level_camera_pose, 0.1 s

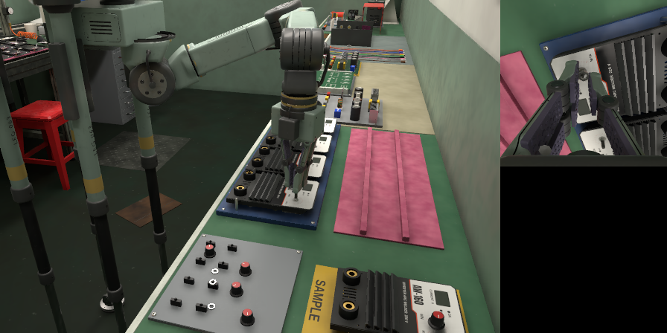R 85 381 702, 0 100 0, -85 0 52, 10. Base. Camera 1264, 0 45 89, 100 0 0
R521595425500600500415500552010 B500500500

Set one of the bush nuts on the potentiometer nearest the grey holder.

R523598427500600500412500547007
